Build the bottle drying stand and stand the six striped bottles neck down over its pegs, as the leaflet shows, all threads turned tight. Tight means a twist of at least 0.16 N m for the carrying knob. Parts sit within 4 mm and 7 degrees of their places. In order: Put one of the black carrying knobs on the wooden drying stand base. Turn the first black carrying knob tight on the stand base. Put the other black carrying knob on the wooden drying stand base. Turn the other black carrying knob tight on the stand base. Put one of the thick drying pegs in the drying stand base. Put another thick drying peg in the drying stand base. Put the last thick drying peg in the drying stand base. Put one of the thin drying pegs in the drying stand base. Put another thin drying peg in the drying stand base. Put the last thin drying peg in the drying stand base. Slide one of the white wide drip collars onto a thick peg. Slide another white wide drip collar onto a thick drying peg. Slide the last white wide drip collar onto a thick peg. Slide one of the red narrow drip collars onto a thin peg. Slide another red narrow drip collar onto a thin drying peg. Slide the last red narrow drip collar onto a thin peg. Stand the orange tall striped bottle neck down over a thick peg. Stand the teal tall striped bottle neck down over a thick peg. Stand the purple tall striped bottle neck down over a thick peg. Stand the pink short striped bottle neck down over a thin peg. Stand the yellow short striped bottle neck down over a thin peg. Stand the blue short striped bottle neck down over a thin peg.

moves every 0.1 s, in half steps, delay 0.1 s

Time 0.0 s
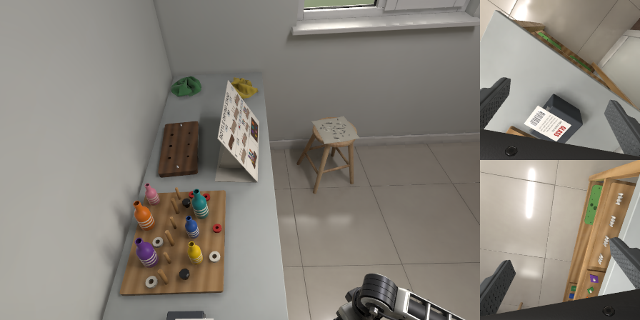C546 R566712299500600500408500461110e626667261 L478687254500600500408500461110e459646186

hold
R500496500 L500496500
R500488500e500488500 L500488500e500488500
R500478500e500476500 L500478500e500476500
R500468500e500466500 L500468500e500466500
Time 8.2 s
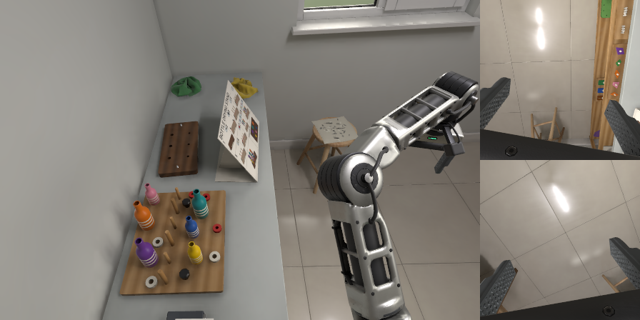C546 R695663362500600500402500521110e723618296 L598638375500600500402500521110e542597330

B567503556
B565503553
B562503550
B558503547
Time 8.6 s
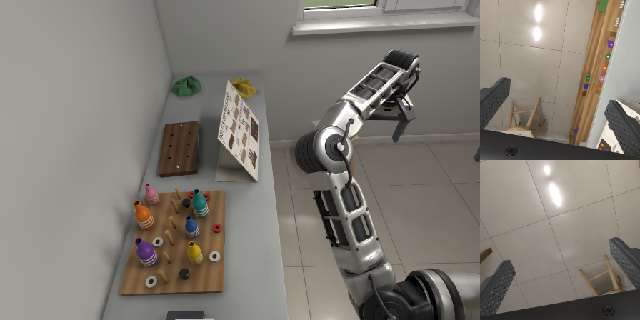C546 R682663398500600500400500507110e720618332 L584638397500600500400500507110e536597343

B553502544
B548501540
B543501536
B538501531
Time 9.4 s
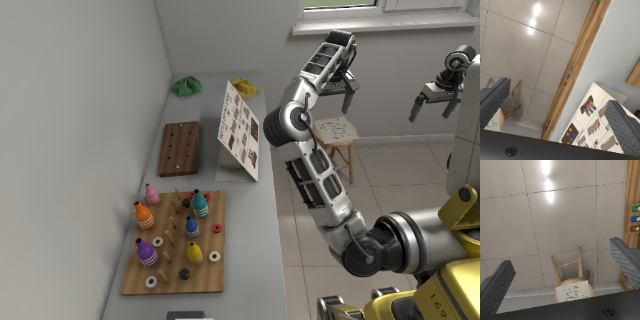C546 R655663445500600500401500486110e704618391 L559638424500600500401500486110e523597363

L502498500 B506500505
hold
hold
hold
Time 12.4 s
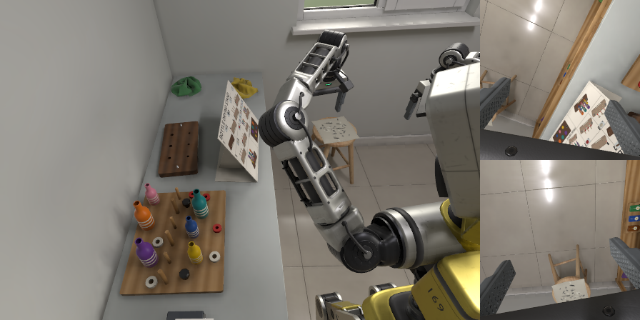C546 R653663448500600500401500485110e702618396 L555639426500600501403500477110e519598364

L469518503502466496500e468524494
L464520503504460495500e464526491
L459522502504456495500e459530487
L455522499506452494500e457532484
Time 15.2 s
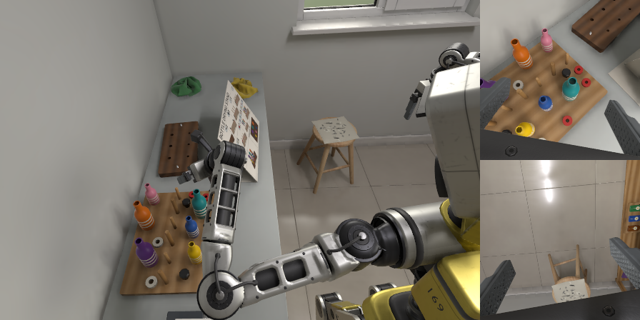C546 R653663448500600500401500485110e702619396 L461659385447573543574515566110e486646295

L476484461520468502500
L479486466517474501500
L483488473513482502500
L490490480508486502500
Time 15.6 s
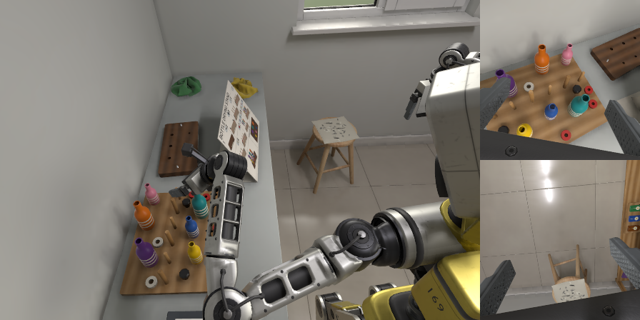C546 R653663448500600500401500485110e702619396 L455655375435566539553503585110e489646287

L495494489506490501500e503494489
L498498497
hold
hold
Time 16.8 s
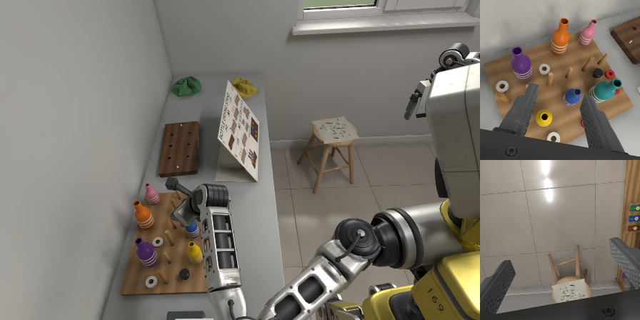C546 R653663448500600500401500485110e702619396 L449678360448578536559502581050e499647272

L480592449487512482500e518502480
L480592452487512482500e512502485
L481592453487512482500e504502495
L485588460489510486500e502506499
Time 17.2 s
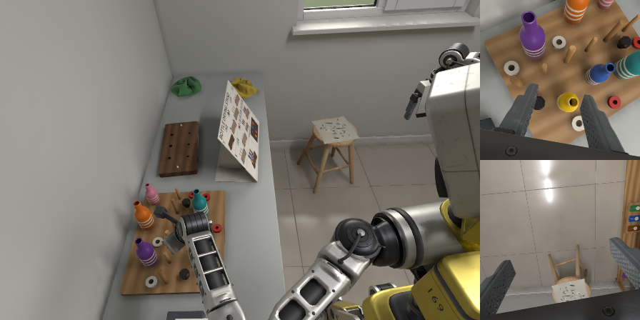C546 R653663448500600500401500485110e702619396 L445695351460586533565501576050e501647269

L487586468491508489500
L491584477495506491500
L495580484496504493500
L496574490e490514513
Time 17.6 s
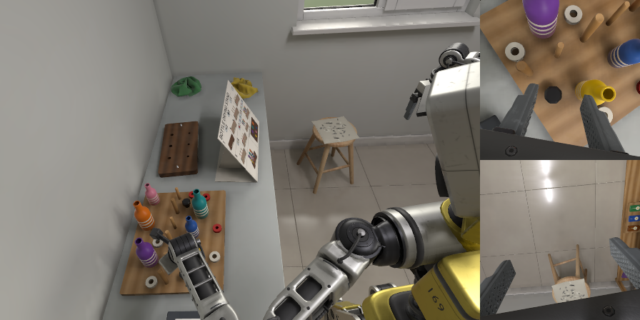C546 R653663448500600500401500485110e702618396 L442714344470591529570500572050e500648270

L498570497e490516513
L499560498e490510513
L502548499e491510512
L500526500
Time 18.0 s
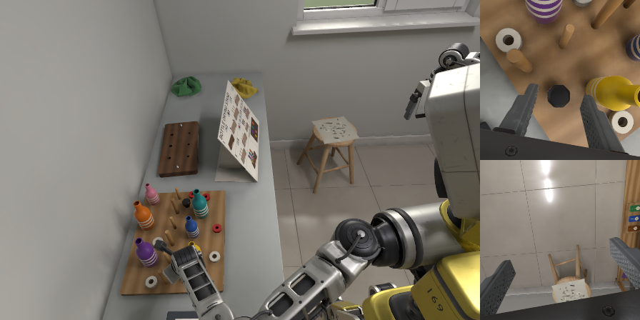C546 R653663448500600500401500485110e702619396 L442730343471591529570500572050e498651274

L500508500
hold
hold
L504514500497500499500
L509532499
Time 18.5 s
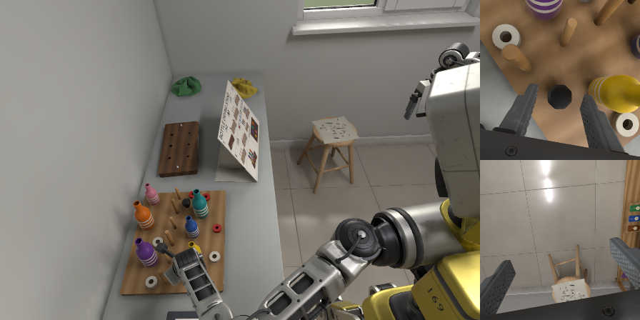C546 R653663448500600500401500485110e702619396 L442731343470591529570500572050e498652274

L507544500
L503546501
L500536500
L500524500
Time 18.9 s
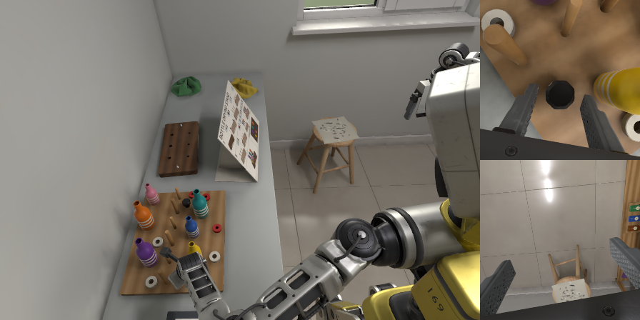C546 R653663448500600500401500485110e702619396 L443740343471591528570500572050e495653278

L502512499
hold
hold
L500500500499500498460
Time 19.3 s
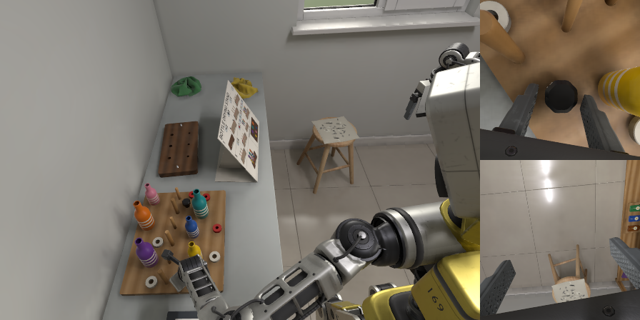C546 R653663448500600500401500485110e702619396 L443743343471591528570500572050e495653278

L500500500499500498460e502506499
L500500500500500500461
hold
L500496500
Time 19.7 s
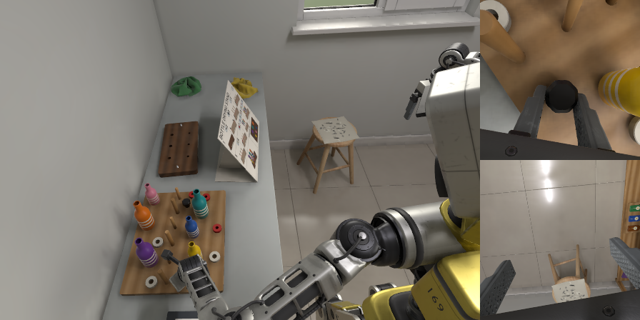C546 R653663448500600500401500485110e702619396 L444743343471592528570500572032e495654278

L500478500
L500456500
L500432500
L500416500e518488475
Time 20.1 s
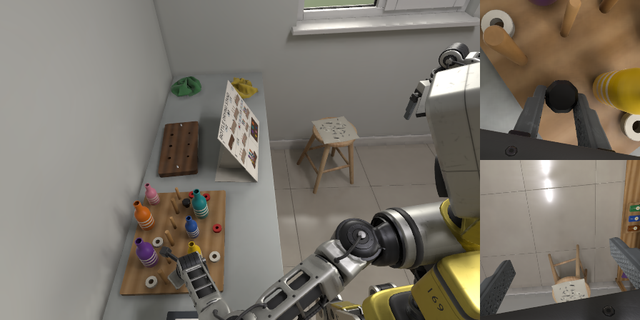C546 R653663448500600500401500485110e702619396 L443736343471592528570500572032e496652276

L500410500e519488474
L500410500e517486478
L501410502e510484487
L499414503e510488487
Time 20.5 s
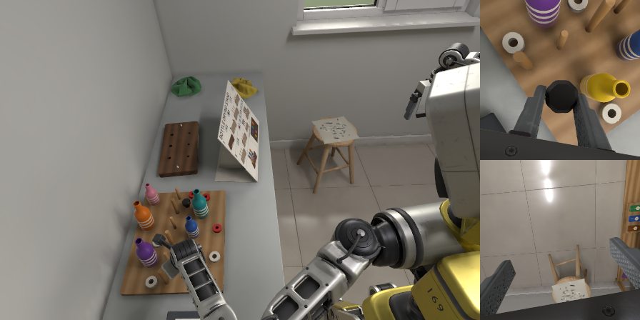C546 R653663448500600500401500485110e702619396 L444716343471592528570500572032e500649271

L500430500
L500450500
L498472501
hold
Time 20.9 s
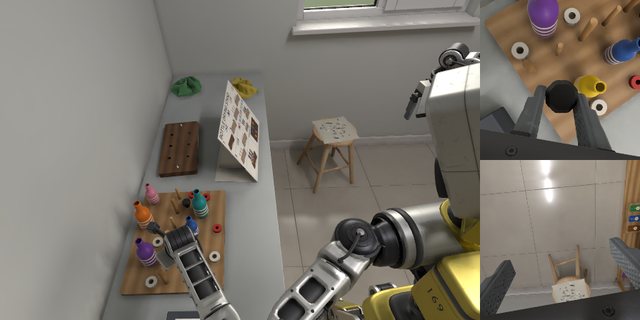C546 R653663448500600500401500485110e702619396 L444702343471592528570500572032e501646269

L500500500
hold
hold
B503500500
B509500499
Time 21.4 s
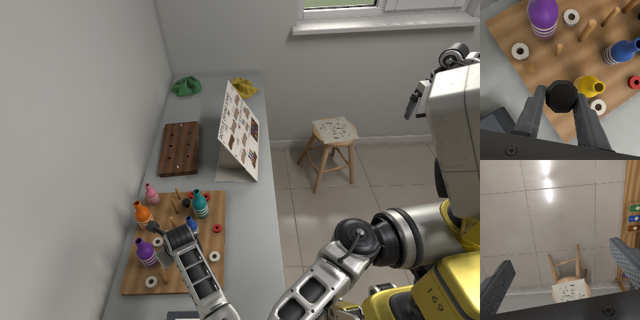C546 R653663448500600500401500485110e702619397 L444702343471592528570500572032e501646270

B517500498
B524500497
B530500496
B536500496
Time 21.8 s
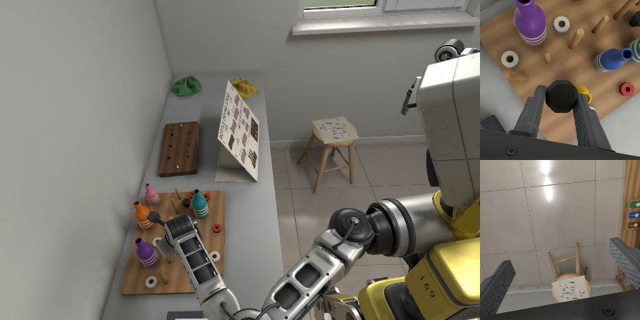C546 R653663457500600500401500486110e701619405 L442702354471592528570500571032e499646280

B542500495
B548500495
B553499494
B557499494
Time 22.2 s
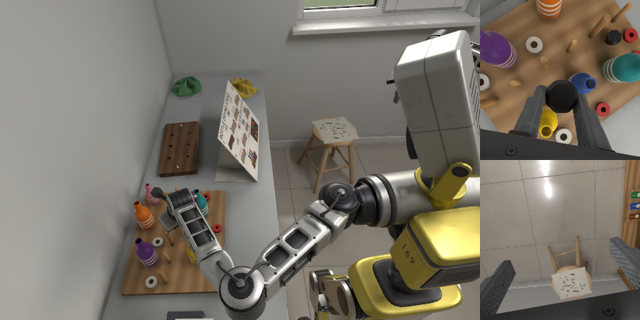C546 R652663477500600500401500487110e700619424 L440702377472592529571500570032e496646302

B561500493
B565500492
B567500492
B569499492
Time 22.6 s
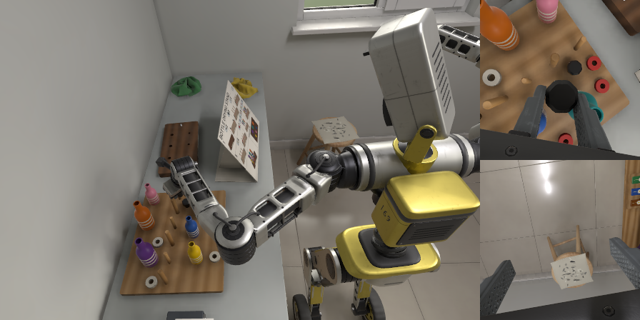C546 R651663504500600500401500489110e698619450 L437702409473592529573500568032e492646333

B571499492
B572499492
B572500492
B572500492
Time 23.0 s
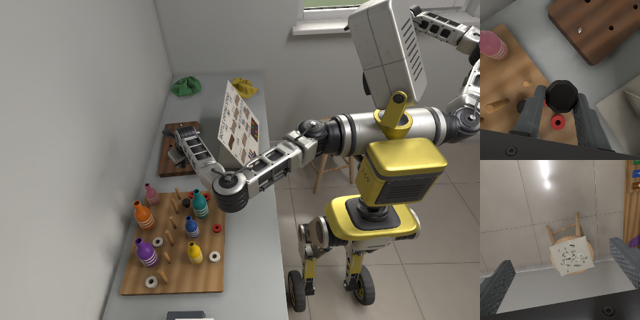C546 R652663530500600500400500492110e697619472 L436702440473592530574500567032e489646358

B571500492
B569499492
B566499492
B563499493
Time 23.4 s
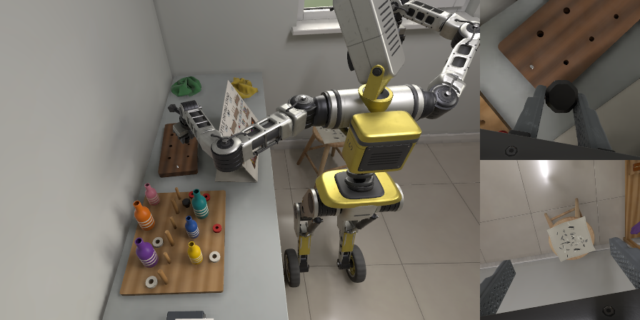C546 R653663563500600500400500494110e697619507 L434702479474592530576500565032e485646400

B560500493
B556500494
B551500494
B546500495
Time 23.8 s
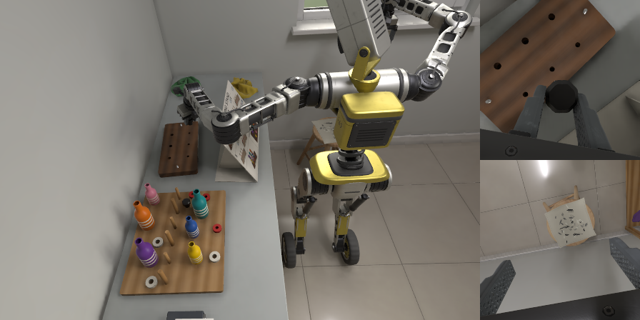C546 R654663585500600500400500496110e697619525 L434702504474592531577500563032e483646421

B540500495
B534500496
B528500497
B521500498
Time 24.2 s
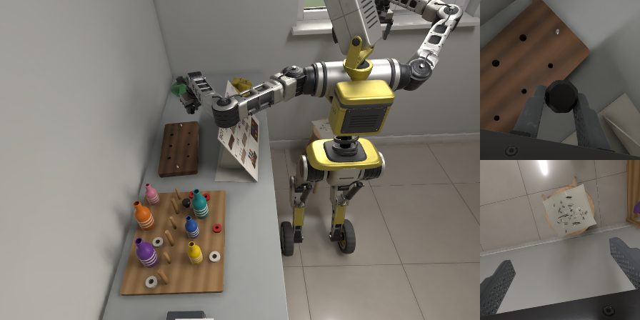C546 R655663602500600500400500497110e697619544 L434702524475592531578500562032e482646444

B514500498
B508500499
hold
hold
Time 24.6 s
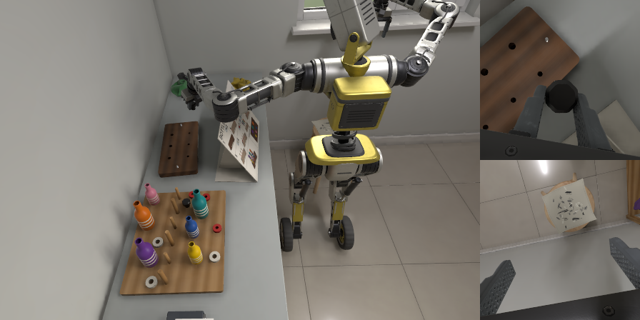C546 R655663606500600500400500498110e697619548 L434702529475592531579500562032e482646448

hold
L489508506500494500500
L477516516500486500500
L461526524500478500500
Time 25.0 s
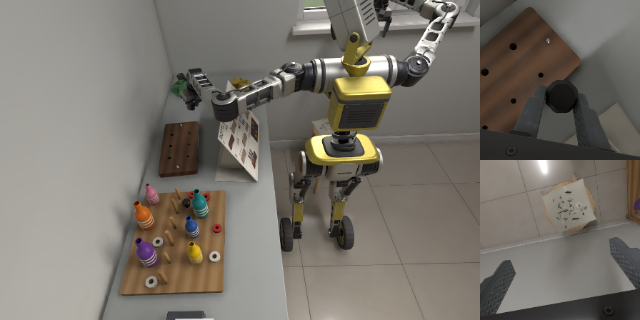C546 R655663605500600500400500498110e697619548 L432704530474592530575500566032e480646450

L451532529500472500500
L447536533501468502500
L445536534501466502500
L445538534501468502500
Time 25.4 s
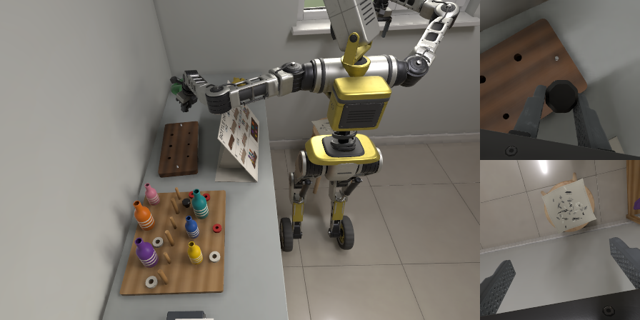C546 R655663605500600500400500498110e697619548 L420711537467592524558500581032e474646463

L447542533498468501500
L451548529498470501500
L459552526501476502500
L476548515501486502500
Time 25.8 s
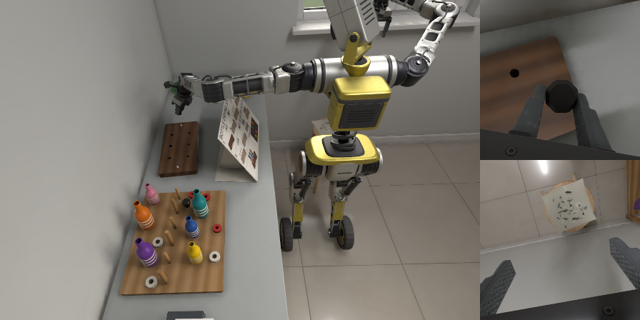C546 R655663606500600500400500498110e697619548 L411720543463592516541500591032e470647476

L491540505
L498522501500498500500
L500508500
hold
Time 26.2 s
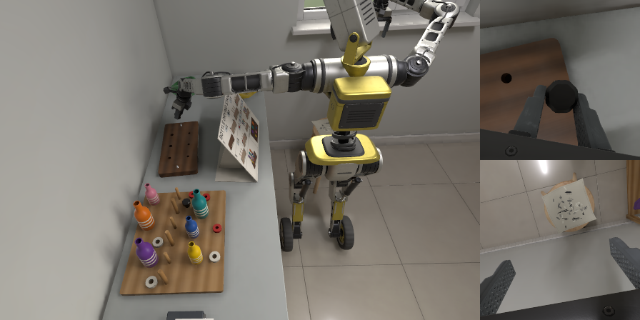C546 R655663606500600500400500498110e697619548 L409727545462591515537500593032e469647484

hold
L503520497
L507538497
L506540498501500502500
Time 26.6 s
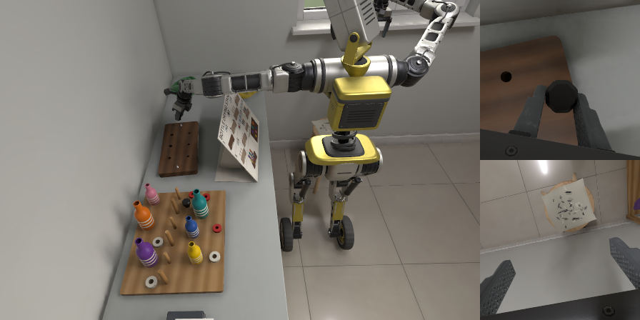C546 R655663605500600500400500498110e697619548 L409730544462591515537500593032e468647484

L503530497
L502522499
L500518500
L500516500
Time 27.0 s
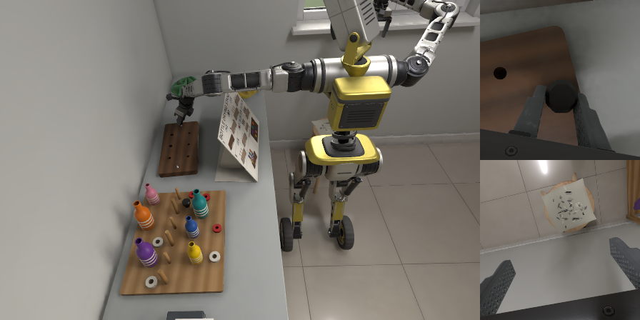C546 R655663605500600500400500498110e697619548 L410737544462591515537500593032e468648488

L502514499
L500508500
hold
hold
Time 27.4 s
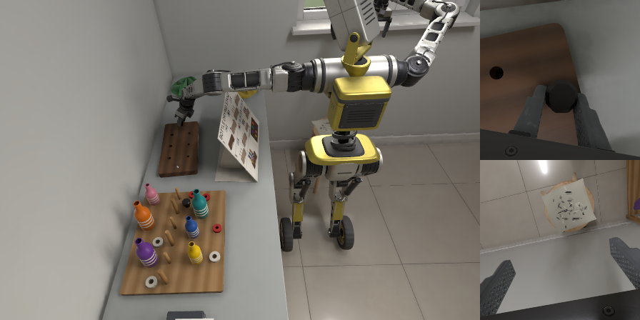C546 R656663605500600500400500498110e697619548 L410738544462591515537500593032e468648489

L512504498
L522502498
L533502499
L536502499
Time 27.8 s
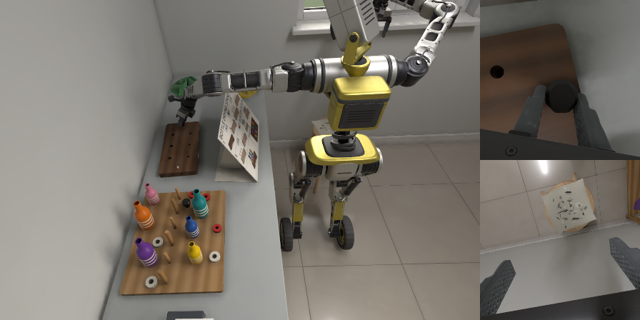C546 R655663605500600500400500498110e697619548 L413738544461591515537500593032e468647486

L537502501e502500480
L537502501e503502482
L537502501e505502483
L536502499
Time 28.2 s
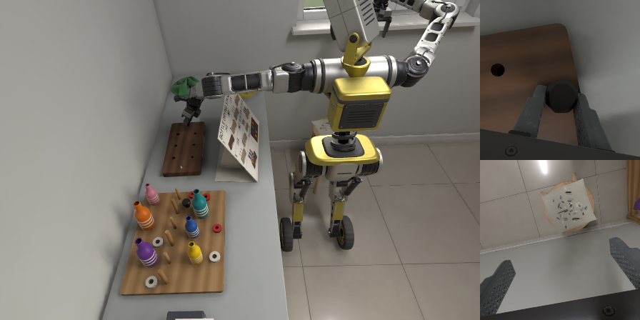C546 R655663605500600500400500498110e697619548 L420738544461591516538500593032e469647482

L536502499
L536502499
L534502501
L531502500
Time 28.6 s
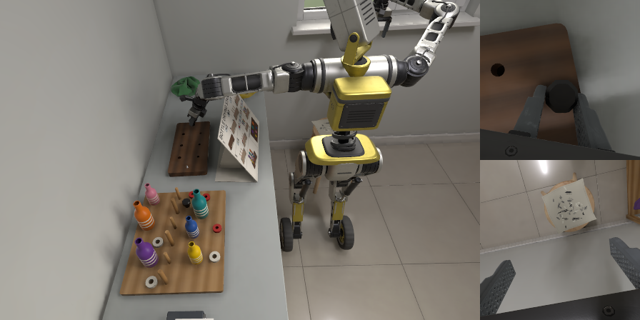C546 R655663605500600500400500498110e697619548 L427738544461591516538500593032e469647480

hold
L508502501
L503502500
hold
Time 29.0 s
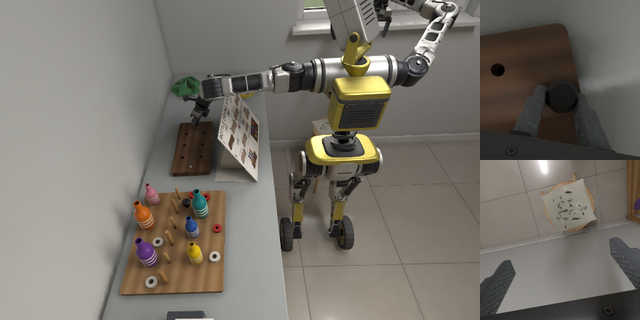C546 R655663605500600500400500498110e697619548 L430738544461591516538500593032e469647479

L503502500499498498517
hold
hold
hold
L498498501500500497500
